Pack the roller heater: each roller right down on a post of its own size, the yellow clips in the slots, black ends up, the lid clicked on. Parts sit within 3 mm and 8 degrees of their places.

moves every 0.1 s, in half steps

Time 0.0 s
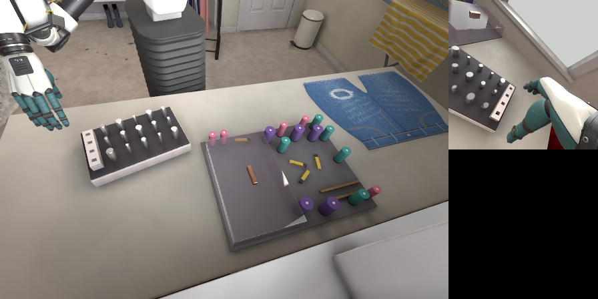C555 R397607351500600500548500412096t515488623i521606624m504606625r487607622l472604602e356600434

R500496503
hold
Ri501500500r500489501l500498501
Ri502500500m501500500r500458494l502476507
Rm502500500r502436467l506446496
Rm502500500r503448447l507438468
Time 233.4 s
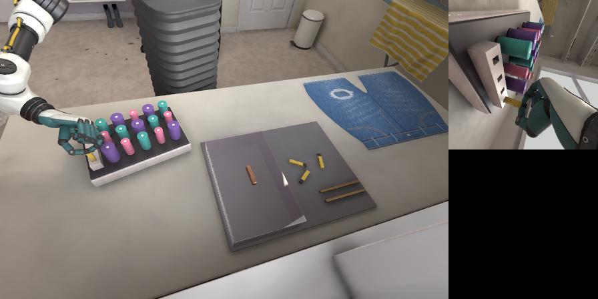C555 R414627329541552425588502548002t518534607i519557608m506545563r490543556l478542551e372572426

hold
R500496503
hold
hold
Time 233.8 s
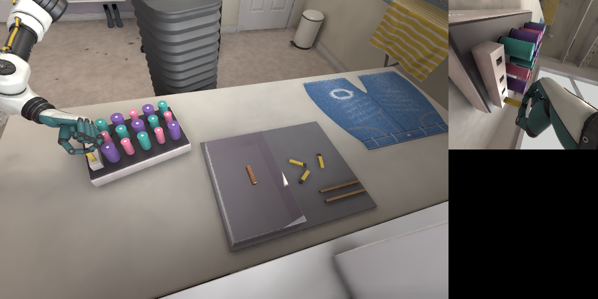C555 R414627329541550424588502548002t518534607i519557608m506545563r490543556l478542551e371571427

hold
R502500504
R502504504
R500504503
R502502501
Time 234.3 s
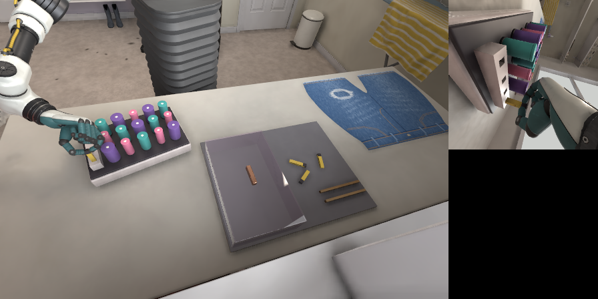C555 R414628329541550424588502548002t518534607i519557608m506545563r490543556l478542551e372572427

hold
R502498504
hold
hold
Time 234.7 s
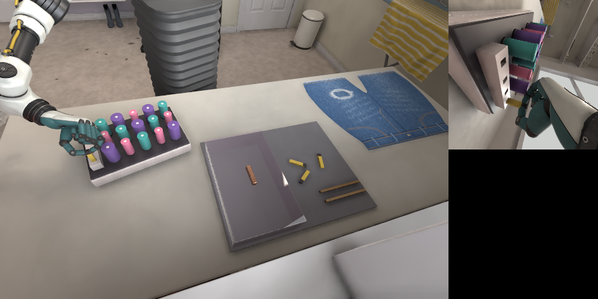C555 R414628329541550424588502548002t518534607i519556608m506545563r490543556l478542551e372572427

hold
Rt500502499i500497499
R502494501t501500500i500499500
Rt500498500i500502500
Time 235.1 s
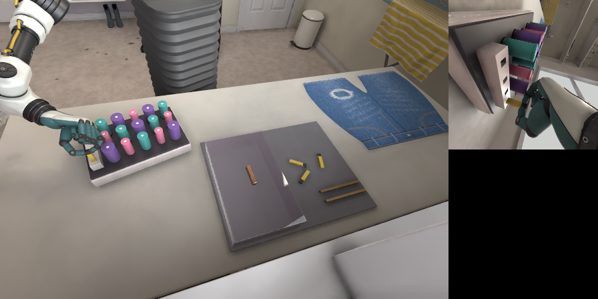C555 R414628329541550424588502548003t519533607i518557608m506545563r490543556l478542551e372572427

R502490504t500495500i500504500
R500474506506502500500
R498456511517506502500t500499500i500502500m500500501
R496456520536514504500t499498500i499505500m500499505r500500503l500499501
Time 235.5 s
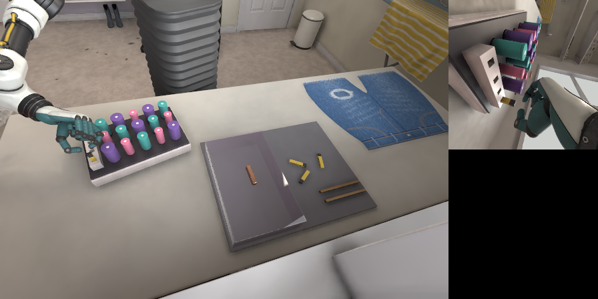C555 R413624330539555426589499546008t518529607i518561608m506545563r490543556l478542551e369569427

R494470529554520507500t499499500i499505500m500499506r500499504l501498505
R491484532563528509500m500500506r500498507l501497505
R487490531565534511500m500500506l501498506
R485492530563540512500m500500505r500500503
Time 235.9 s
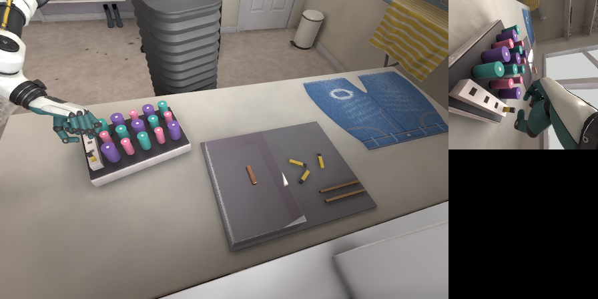C555 R411622336523583448596490526011t517528607i517565608m506544571r490541563l479539557e365563428

R484492528561542512500m500500504r500500502l500500503
R486494525556546514500r500500502
R485494521554550514500r500499502l500500502
R484494518549556516500
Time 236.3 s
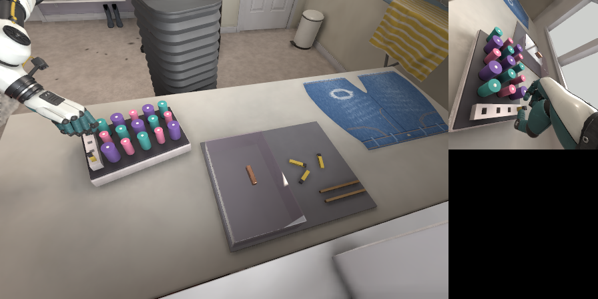C555 R407623341504598478600495493012t517528607i517566608m506544574r490541565l478539559e364561427

R486496517545558515500r500499501
R487498512539560515500
R489498509535562514500
R490498505532566515500
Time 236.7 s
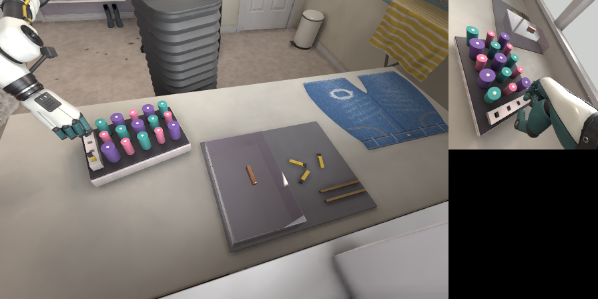C555 R403623344491599506589511455012t517528607i517566608m506544574r490540566l478539560e365563427

R490498502528568513500
R491498498522570514500
R493498496518572513500
R497498492512572510500
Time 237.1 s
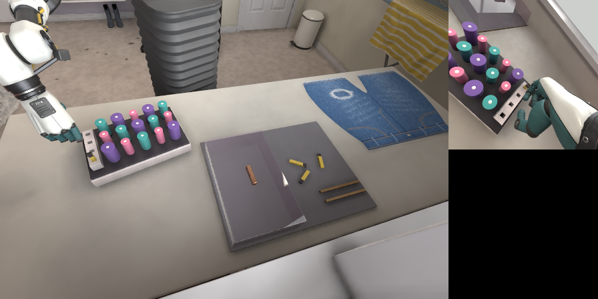C555 R401623344490596525559526423012t517528607i517566608m506544574r490540566l478539560e368568427

R496498489508572509500
R497498485503572508500
R497498482499574507500
R497498479496574505500
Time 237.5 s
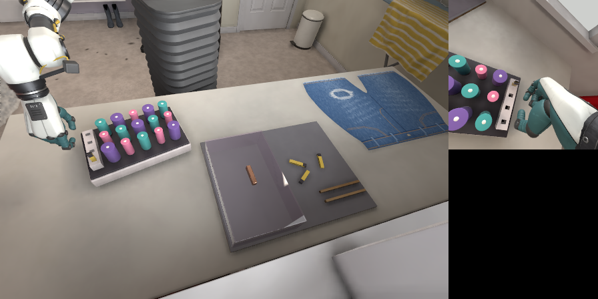C555 R401623341499595530516530406012t517528607i517566608m506544574r490540566l478539560e373573427

R497498476490574502500
R498498475486574501500
R498498475482572500500
R498496472479570497500
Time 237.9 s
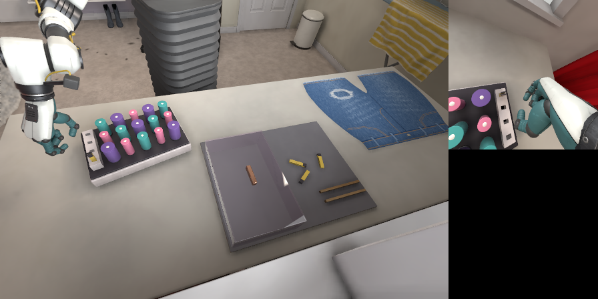C555 R401623335511598518470521407012t517528607i517566608m506544574r490540566l478539560e378580427

R497496473474570496500
R497498473471568494500
R497500473470566492500
R497500473467562490500
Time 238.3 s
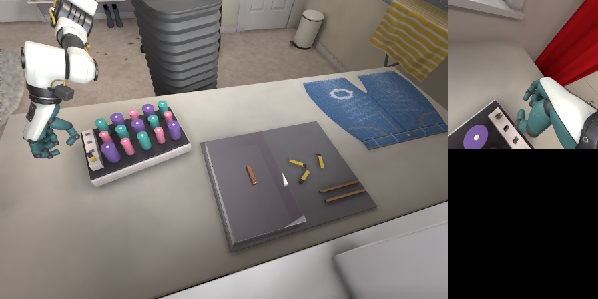C555 R400624328518598494433508427012t517528607i517566608m506544574r490540566l478539560e385586428

R497504476464558490500
R499514483470544492500
R498522490480530493500
R501516496490514497500
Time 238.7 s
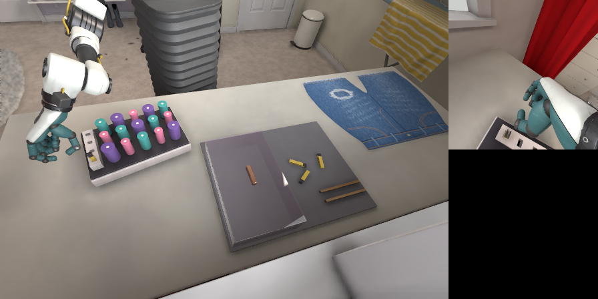C555 R400627324518594472416501446012t517528607i517566608m506544574r490540566l478539560e391591430

R500506500
hold
hold
B501502504
B503506516
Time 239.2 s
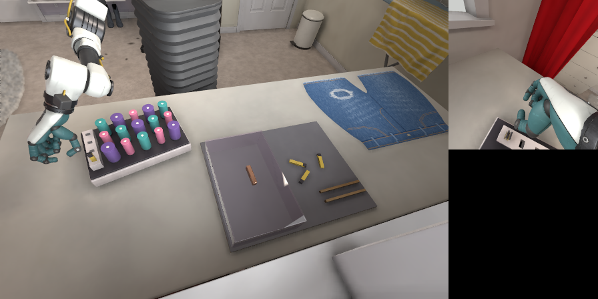C555 R400628324518594471415500447012t517528607i517566608m506544574r490540566l478539560e392592430

B507513534
B510520551
B513525562
B513527568
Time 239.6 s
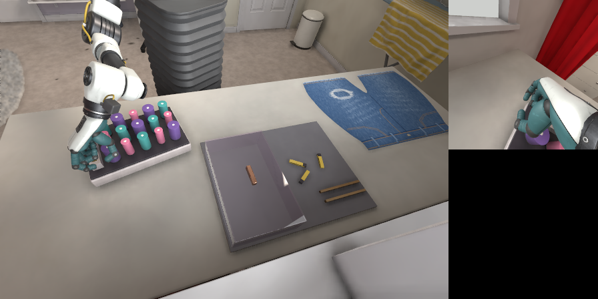C555 R432627320522594474423500436012t517528607i517566608m506544574r490540566l478539560e410592424

B513527569
B512525565
B511521554
B508515540
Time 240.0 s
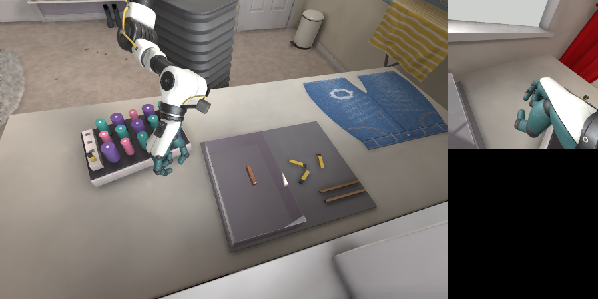C555 R479627321526594478436500423012t517528607i517566608m506544574r490540566l478539560e438592419

B504508521
B503504512
B505505518
B511509534
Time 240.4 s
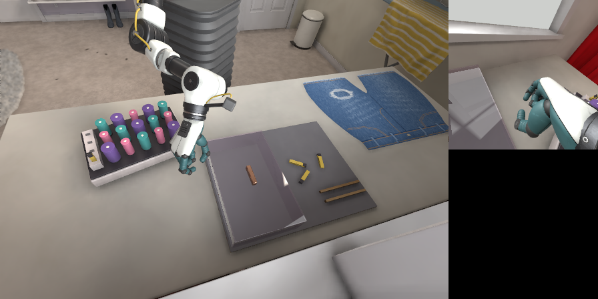C555 R492628322528594480440500420012t517528607i517566608m506544574r490540566l478539560e446591418

B516515551
B520519562
B522521569
B522521570
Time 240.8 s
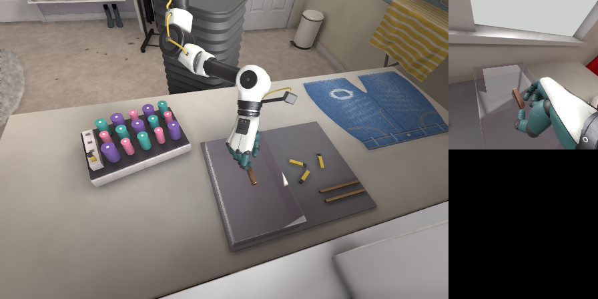C555 R535627329530594484454500411012t517528607i517566608m506544574r490540566l478539560e473592416

B520519564
B517516554
B512511539
B507506522
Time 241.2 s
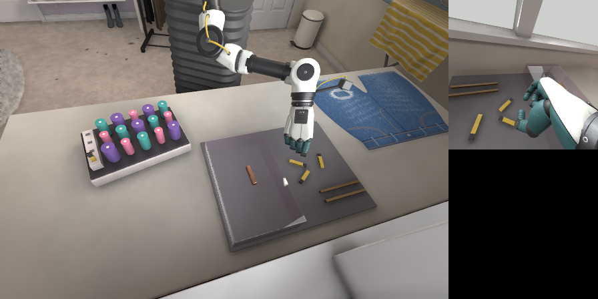C555 R573628342532594489469500405012t517528607i517566608m506544574r490540566l478539560e498591418

hold
hold
hold
hold
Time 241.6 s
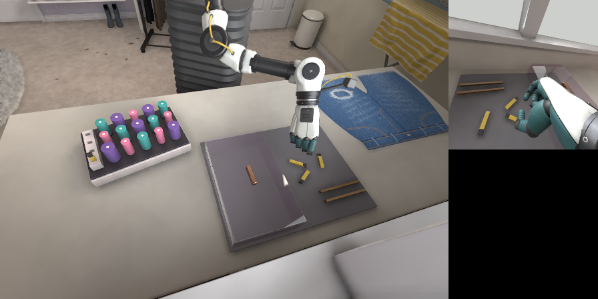C555 R575628343533594490470500405012t517528607i517566608m506544574r490540566l478539560e500591419

hold
R502496504
R499496502
hold
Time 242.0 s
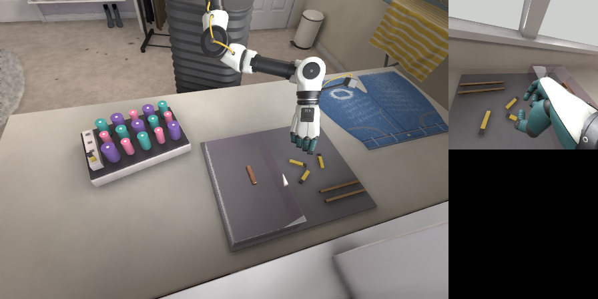C555 R576628344532594490470500405012t517528607i517566608m506544574r490540566l478539560e500592419

hold
hold
hold
R499520504
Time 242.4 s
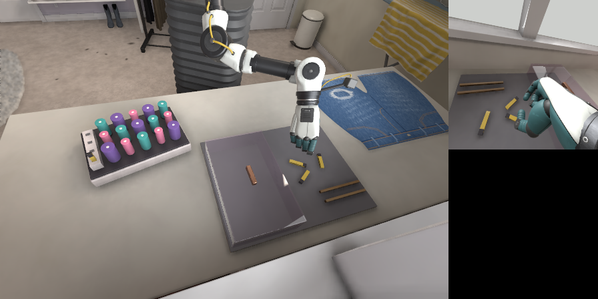C555 R575628343532594490470500405012t517528607i517566608m506544574r490540566l478539560e500591419

R499546504
R499582504
R499598502
R499600504
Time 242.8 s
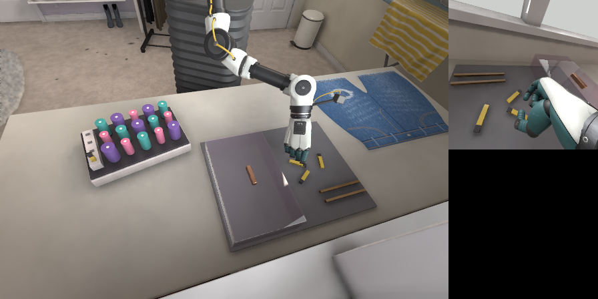C555 R575644343532594490470500405012t517528607i517566608m506544574r490540566l478539560e503595423

R499584504
R499558504
R499538502t500505500i501495500
R499518502
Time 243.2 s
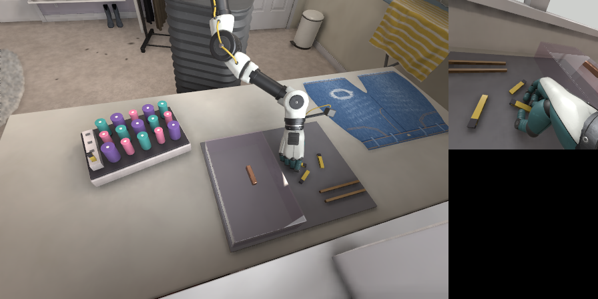C555 R575655344532594490470500405008t517530607i518563608m506544574r490540566l478539560e508597427

R497508503i500495500
Ri500495500
Rt500502500i500495500
Rt500502500i501494500
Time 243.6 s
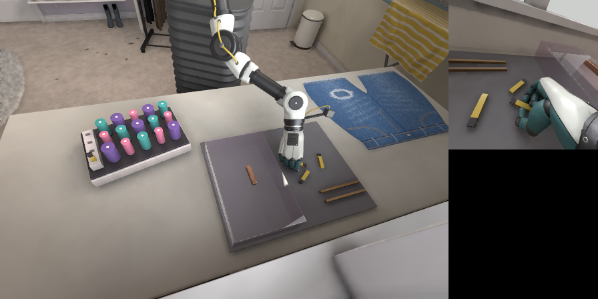C555 R575656344533594490470500405003t518533607i518558608m506544574r490540566l478539560e508597428

Rt500503500i501494500
Rt500500499i501498499
R500492503t500503497i501497497m500500497r500500497l501500498
R500476503
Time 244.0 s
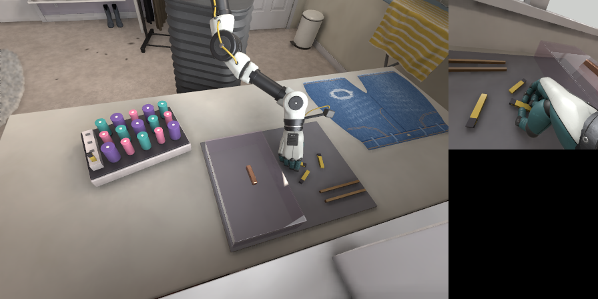C555 R575655344533594490470500405002t518533606i519557608m506544572r490540565l479539559e508597428

R497462510500506500500t500504498i500496498m500500497r500500497l501500497
R489456525500516500500t500502500i500497499m500500497r500500497l501500497
R482466545500528500500m500500497
R479478558500538500500r500501498l500501498
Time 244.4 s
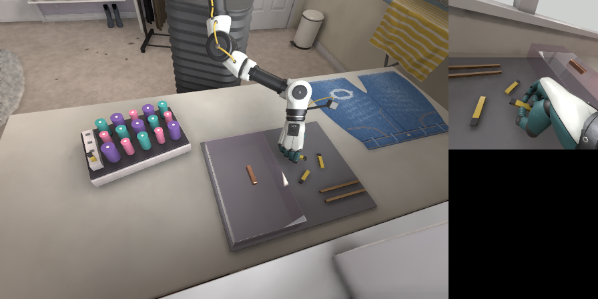C555 R573649349531594486459500409002t518534606i519557608m507544569r490540561l479539556e504598428

R477492564500544500500
R477496567500546500500i501496498
R477498567500546500500m500500499r499501499l500501499
R477498567500544500500t500503499i501495498m500500498
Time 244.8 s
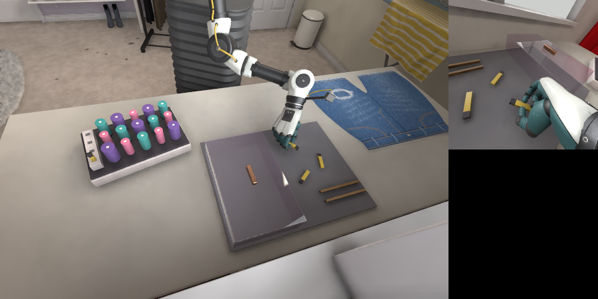C555 R569648361526594477434500425002t518534606i519557608m507544568r490541560l479540554e505603434

R477500567499544502500t500504498r500501498l500501498
R478500566499544502500m500500498r500501498
R479508558502540501500
R484520547502532501500m500501498
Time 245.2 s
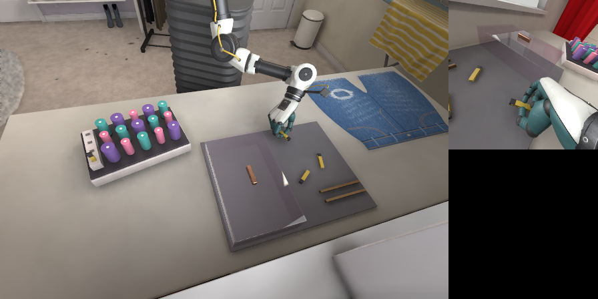C555 R564650372518594471416500446001t518534606i519557609m507544565r490542558l478541553e508606442

R490530531502522501500t500503499
R494532516t500502499i500497498m500500501
R498524506r500500501l500500501
Rm500499503
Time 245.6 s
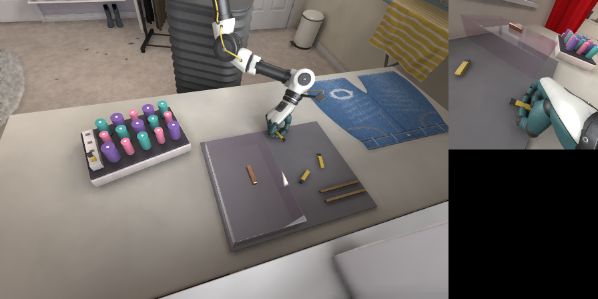C555 R563656375516594470412499452002t518534606i518557608m507544566r490542559l478541553e510607445

Rr500499502l501499502
hold
hold
Rt500501500i500498499
R500496500t500500501i500499500r500501499l499501499
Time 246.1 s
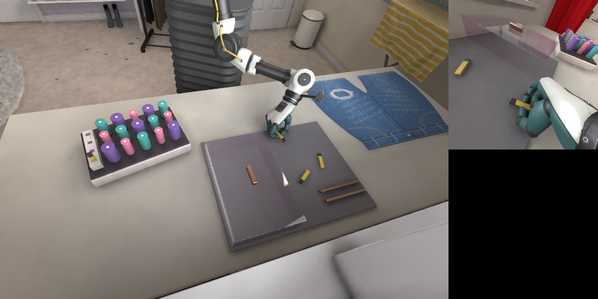C555 R563656375516594470413499452002t518534606i518557608m507544567r490541560l479540555e510607445

R500494500t500498500i500502500
R500490500t500495500i499504500
R500470503503498500500t500493500i499509499m500500502r500499501l500500501
R502450504509492502500r500500502
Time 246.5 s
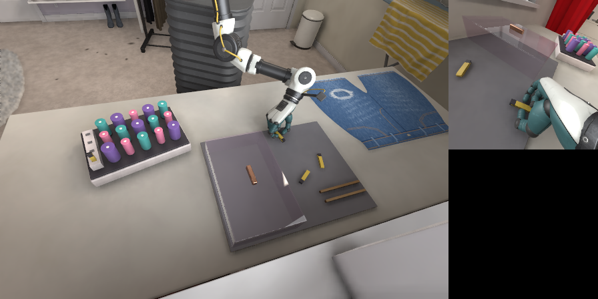C555 R563653375516594472413500451011t518528607i518563608m507544568r490541560l478541554e510606444

R506444505523478510500t500499500i500505500m500500505r500500503
R510452506538462514500i500501500r500501503l501499504
R513462509547452516500m500500504r500500502l501498503
R515468513548446515500r500500502l501499503
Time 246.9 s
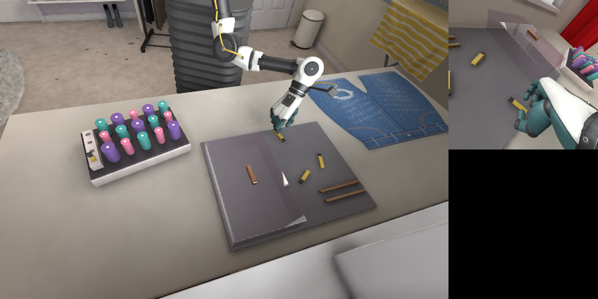C555 R565645377511599499427507432012t518528606i517566608m507544573r490542563l479539558e509604438

R515472516546444511500
R514472517543442505500r500499502l500500502
R514472520541440501500
R514474520540438500500
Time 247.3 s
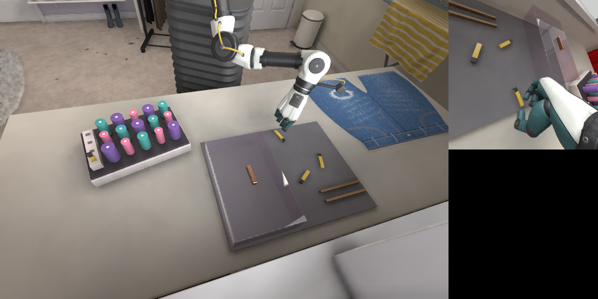C555 R568640381502596529457528414012t518528606i517566608m507544574r490541565l478539560e509600431

R513474519537438497500r500499501
R514474517536438494500
R513474516535436490500
R514474515533436489500
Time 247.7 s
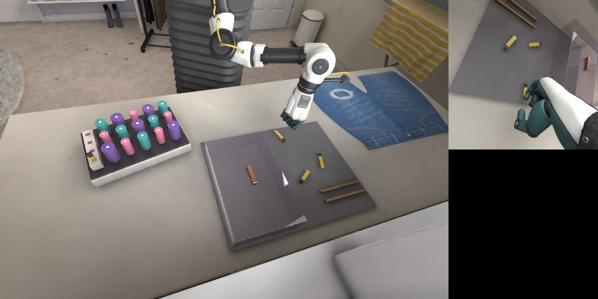C555 R570636385489586550495549413012t518528606i517566608m507544574r490540566l478539560e507595424

R512474513530436486500
R514474512529436485500
R512474510528436482500
R513474509527436481500
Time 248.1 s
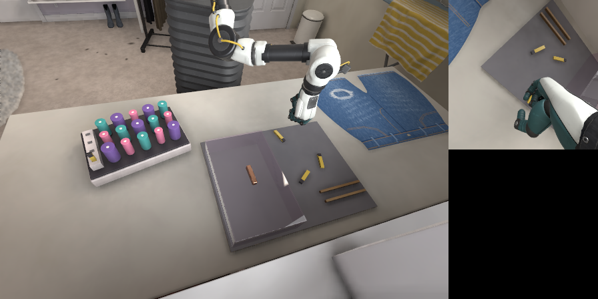C555 R572631387474577558535563431012t518528606i517566608m507544574r490540566l478539560e507590419

R512472508525436477500
R512474508524436475500
R512472505523436473500
R513472503523436470500
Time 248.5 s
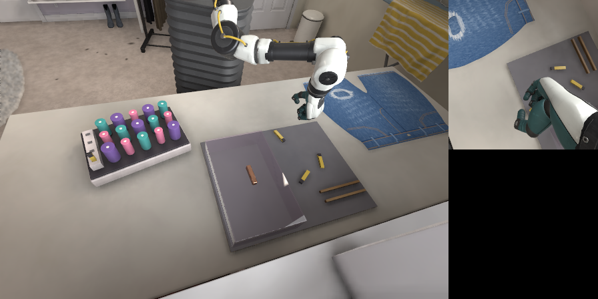C555 R574627388462573556569563464012t518528606i517566608m507544574r490540566l478539560e509586415

R514472502520440467500
R514472499520440464500
R514470499518442460500
R515470497518444457500
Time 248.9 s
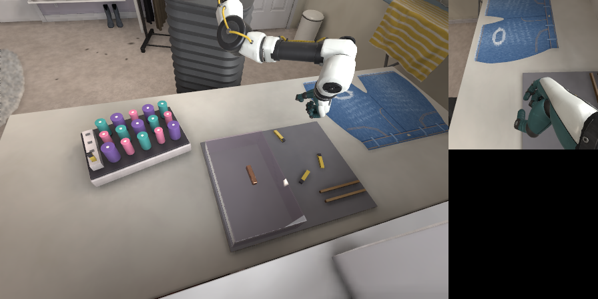C555 R577622387459576550589546502012t518528606i517566608m507544574r490540566l478539560e514581412

R515470497513446454500
R517470496512446452500
R517472496509450450500
R517476496508456451500
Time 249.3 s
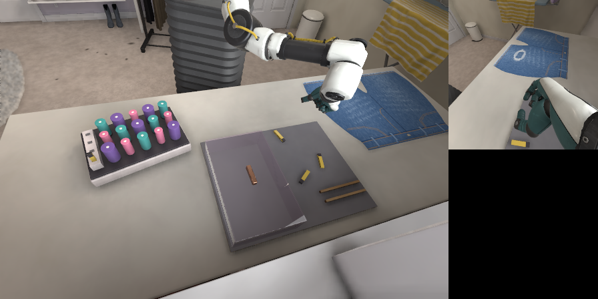C555 R581618386468584544592516536012t518528606i517566608m507544574r490540566l478539560e519575411

R513492498504468459500
R507506501501478472500
R503510503500490484500
R499504504500496494500
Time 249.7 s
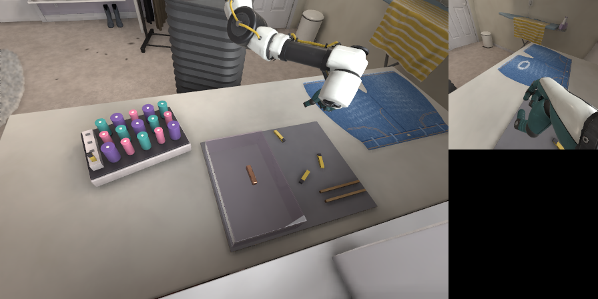C555 R584619385478588541588499548012t518528606i517566608m507544574r490540566l478539560e521573410

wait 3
R497496503
hold
R497494503
Re503504497
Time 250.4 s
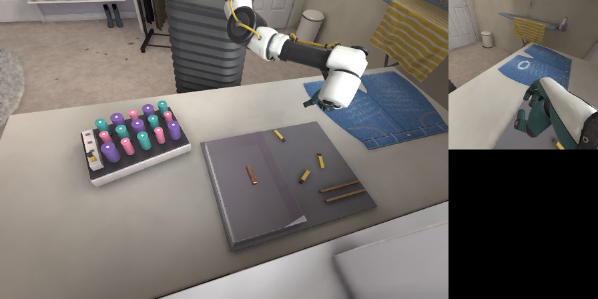C555 R583619385478588541588500548012t518528606i517566608m507544574r490540566l478539560e521573410

R497494503e498512493
Re495522490
Re492526488
R497492503e490530487
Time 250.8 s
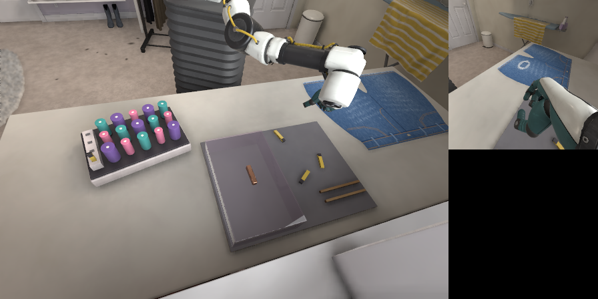C555 R583619385477588541588500548012t518528606i517566608m507544574r490540566l478539560e520577409

Re489532485
Re490534484
Re492534482
Re493534484
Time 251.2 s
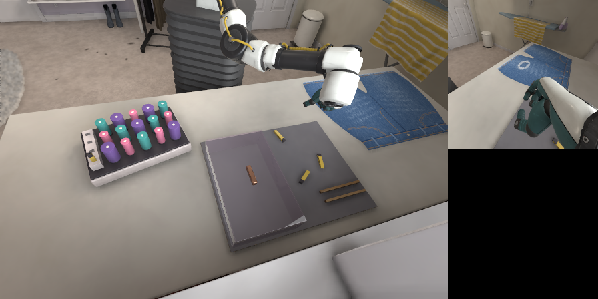C555 R583619385478588541588500548012t518528606i517566608m507544574r490540566l478539560e517584406

Re493532484
Re494530482
Re496530483
Re496530483
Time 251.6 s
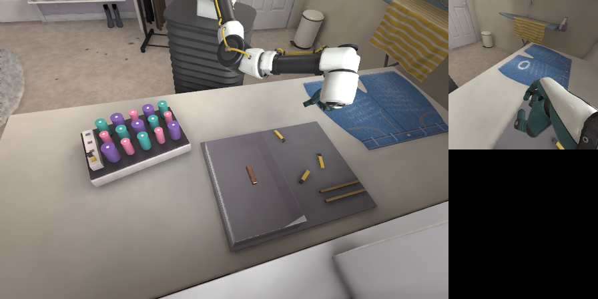C555 R583619385478588541588500548012t518528606i517566608m507544574r490540566l478539560e515590403

R497496503e497530485
Re497526485
R497498503e502522489
Re502516491
